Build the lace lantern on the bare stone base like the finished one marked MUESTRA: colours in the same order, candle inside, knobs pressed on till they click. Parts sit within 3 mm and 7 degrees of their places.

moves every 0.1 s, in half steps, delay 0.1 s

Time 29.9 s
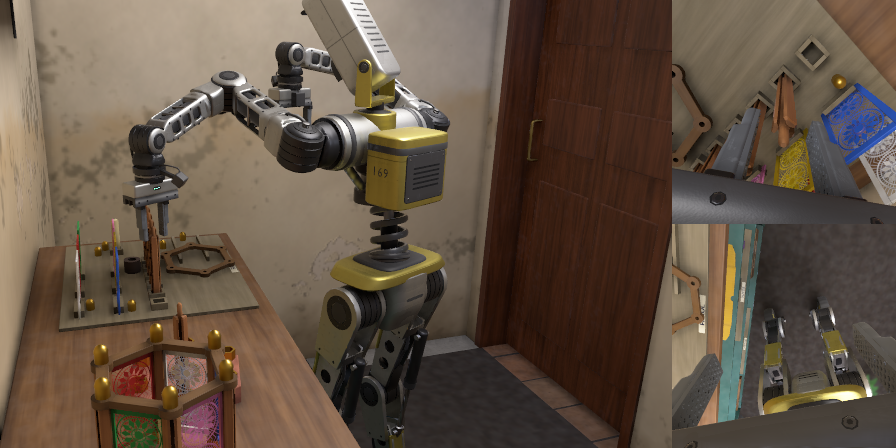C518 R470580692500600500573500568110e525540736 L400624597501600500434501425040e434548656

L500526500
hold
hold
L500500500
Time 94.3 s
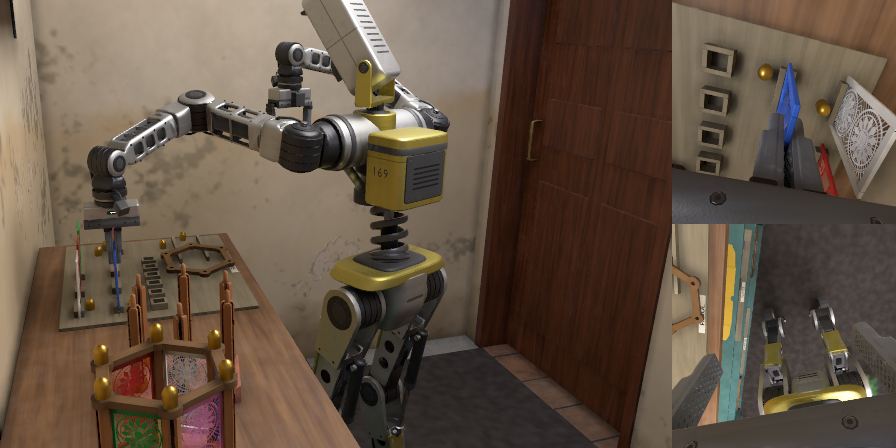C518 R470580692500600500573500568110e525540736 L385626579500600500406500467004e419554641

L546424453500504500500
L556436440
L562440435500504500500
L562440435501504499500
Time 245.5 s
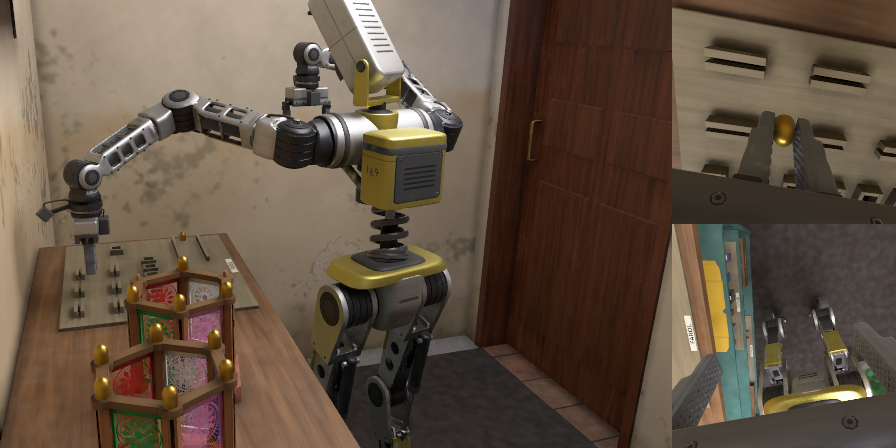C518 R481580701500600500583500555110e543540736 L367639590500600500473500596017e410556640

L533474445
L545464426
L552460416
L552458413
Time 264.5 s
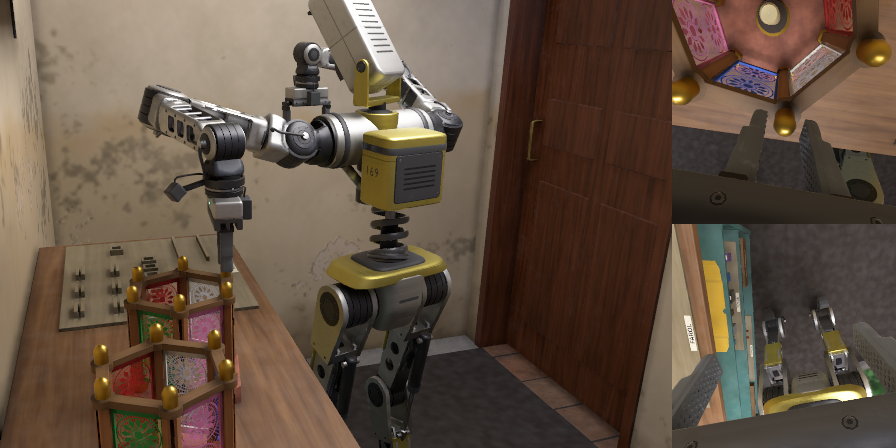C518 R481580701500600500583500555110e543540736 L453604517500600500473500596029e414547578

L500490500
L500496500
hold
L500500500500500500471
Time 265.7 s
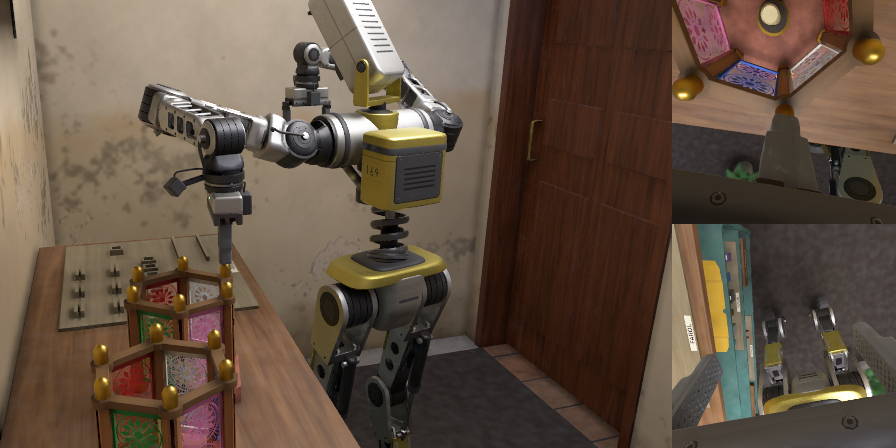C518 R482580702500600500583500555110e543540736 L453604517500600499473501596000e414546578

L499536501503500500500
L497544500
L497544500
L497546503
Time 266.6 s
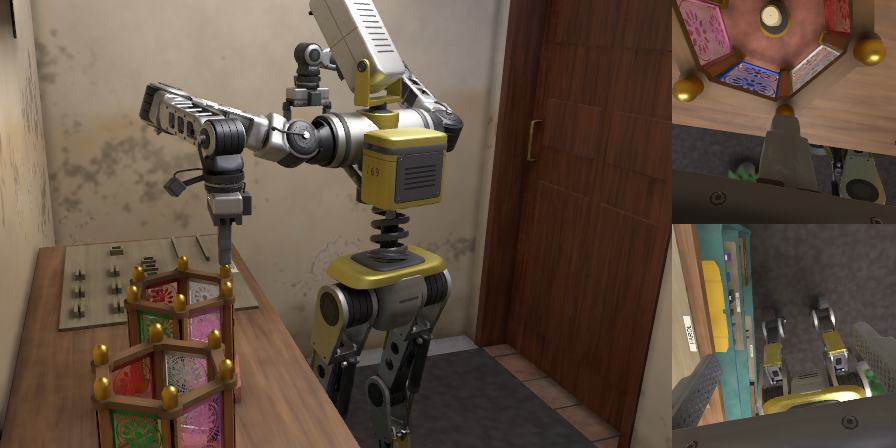C518 R482580702500600500583500555110e543540736 L452604517500600499473501596000e414546578

L501506501
L501504501
hold
hold
L503486503
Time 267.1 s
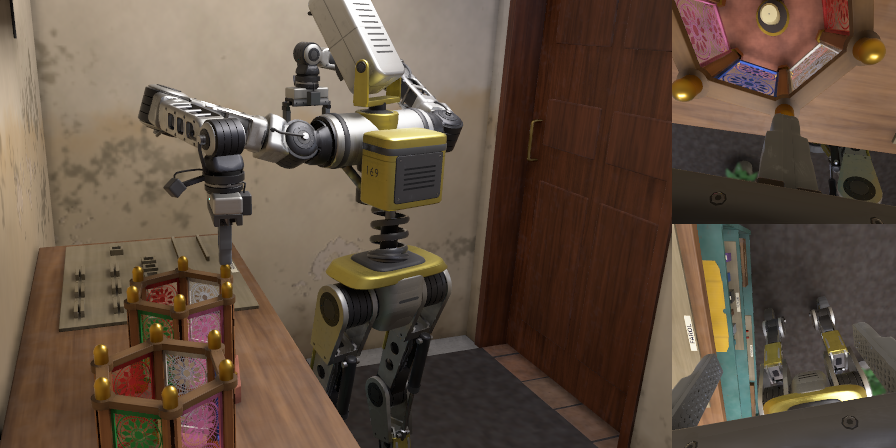C518 R481580701500600500583500555110e543540736 L453604517500600500473500596000e414547578

L508468509
L525458526
L543458547500500500540
L557466565500500500540
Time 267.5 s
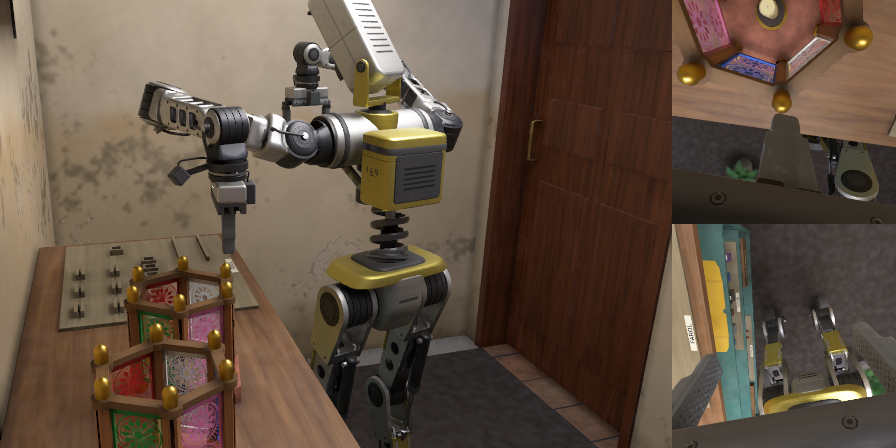C518 R481579701500600500583500555110e543540736 L457597521500600500473500596000e414543580

L562476573500500500540
L565480576501500499540e500490508
L568482576501500499540e503494500
L567482572501500499540e509488494
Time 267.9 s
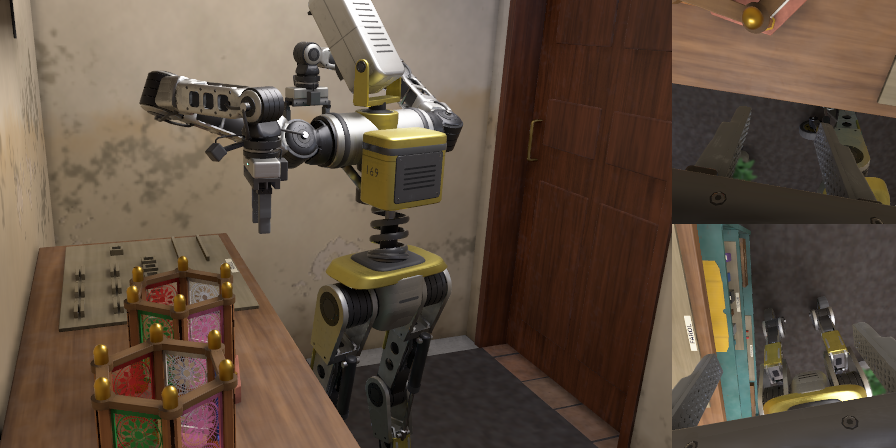C518 R481580701500600500583500555110e543540736 L470591537500600500473500596080e414540582

L561484569e513480493
L546488553e513480493
L529492533e510486496
L514496514e506494497
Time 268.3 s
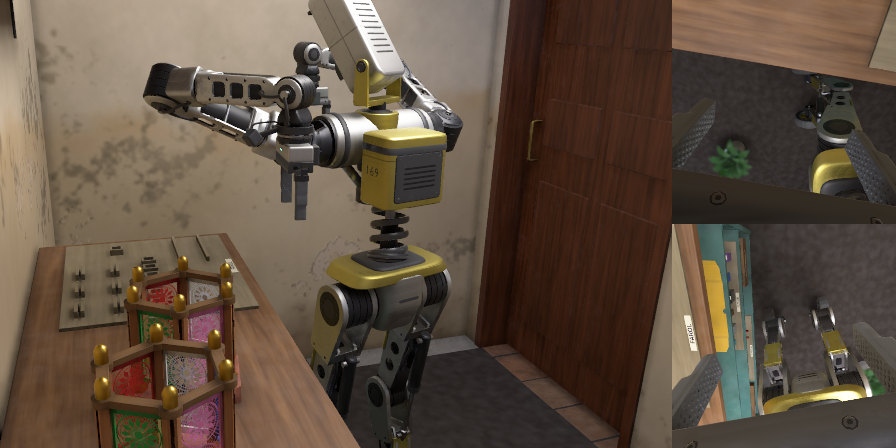C518 R481579701500600500583500555110e543540736 L482588550499600500473500596110e417536581

hold
hold
hold
hold
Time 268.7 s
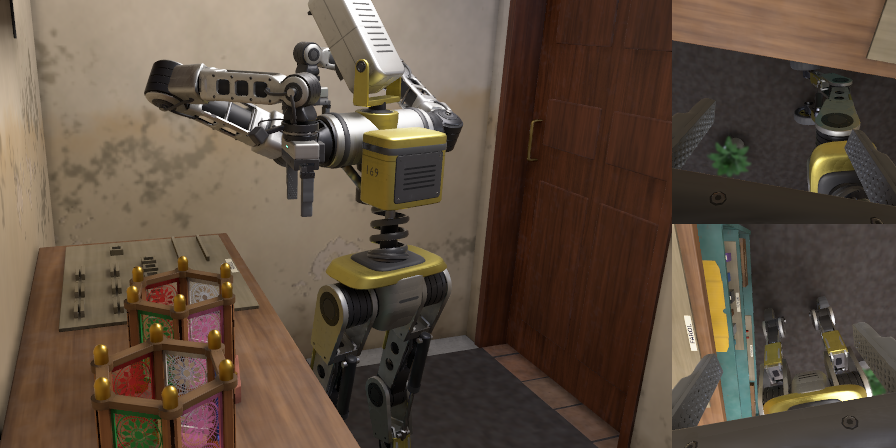C518 R481580701500600500583500555110e543540736 L483588551500600500473500596110e417536581

hold
hold
hold
hold
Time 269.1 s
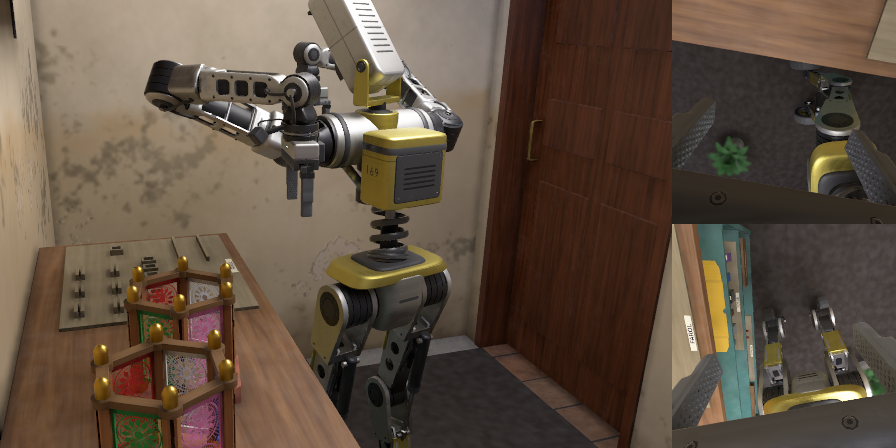C518 R481580701500600500583500555110e543540736 L483588551500600500473500596110e417536581

hold
hold
hold
hold
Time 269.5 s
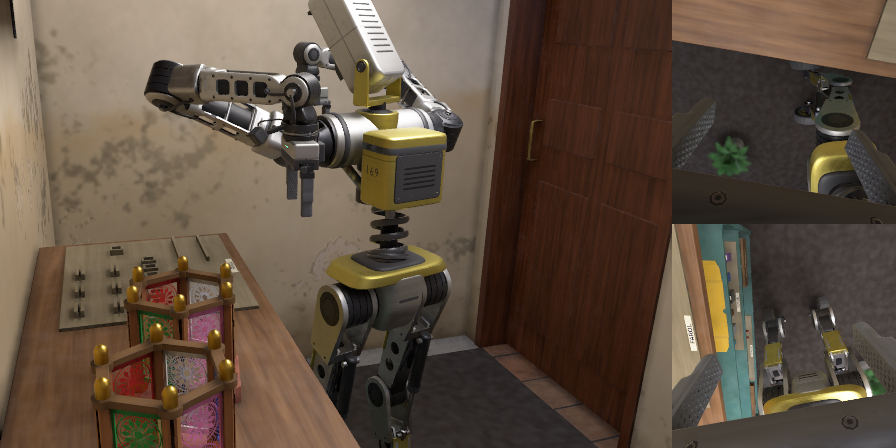C518 R481580701500600500583500555110e543540736 L483588551500600500473500596110e417536581

done
